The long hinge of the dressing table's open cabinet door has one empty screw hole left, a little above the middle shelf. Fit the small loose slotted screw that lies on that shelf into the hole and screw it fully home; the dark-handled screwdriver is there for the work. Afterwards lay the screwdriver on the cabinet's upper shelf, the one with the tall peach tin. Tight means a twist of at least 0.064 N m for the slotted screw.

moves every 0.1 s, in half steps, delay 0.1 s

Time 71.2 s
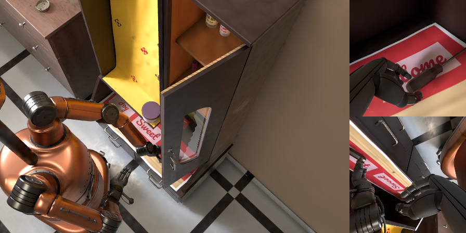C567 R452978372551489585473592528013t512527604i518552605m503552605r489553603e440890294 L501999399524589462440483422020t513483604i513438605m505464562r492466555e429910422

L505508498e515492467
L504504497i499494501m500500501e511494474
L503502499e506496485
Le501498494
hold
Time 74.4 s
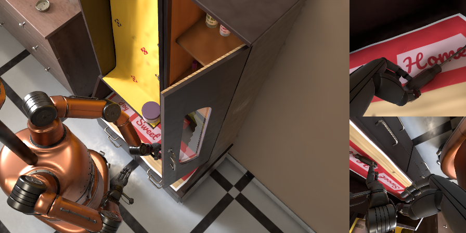C567 R452978372551489585473592528013t512527604i518552605m503552605r489553603e440890294 L490999404530589465456481412012t513478604i513445605m506463553r491465547e431906426

L485500508499492502500
L494500503
hold
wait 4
L500502500
hold
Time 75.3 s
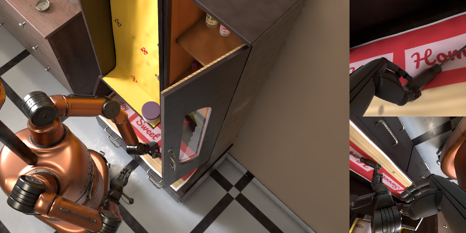C567 R452978372551489585473592528013t512527604i518552605m503552605r489553603e440890294 L486999406532589466462479410012t513478604i513444605m506462553r491464547e430906428

L500500500
Lt500491498i501508498
L499500502500498500500t500490498i501509498
L492500502498484499500t500489498i501510498
L484500505498470499500
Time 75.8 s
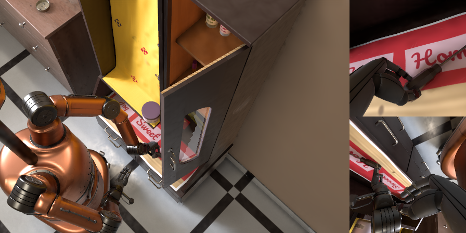C567 R452978372551489585473592528013t512527604i518552605m503552605r489553603e440890294 L486999406532589467464479409012t513478604i513445605m506462553r491464547e430906428

L481502506496464498500t501489497i502511497r500500499
L480502507496464498500t501487496i502513496
L480502507496464498500t501485496i502514496
L481500506498462499500t501483495i502515495
L482500504498462499500t501483495i503516495e501504485
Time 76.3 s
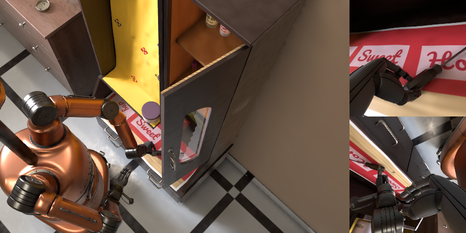C567 R452978372551489585473592528013t512527604i518552605m503552605r489553603e440890294 L482999408543587477495477403012t513478604i513445605m506462553r491464547e428908428

L482502504496462498500e504502484
L483502507496462498500e503500486
L483500507496462498500e505500487
L483500507496462498500e502502488
L483502507496464500500e502500488
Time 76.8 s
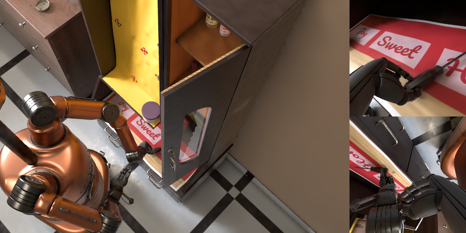C567 R452978372551489585473592528013t512527604i518552605m503552605r489553603e440890294 L477999410550586491528474408011t513478604i514446605m506462553r491464547e429909425

L483500507496464500500e505498487
L484500505498462499500e502502488
L484500505498462499500e502502488
L484500505496464498500t502484495i501513495e504498488
L486500506496464498500t502482495i501514495e503498490
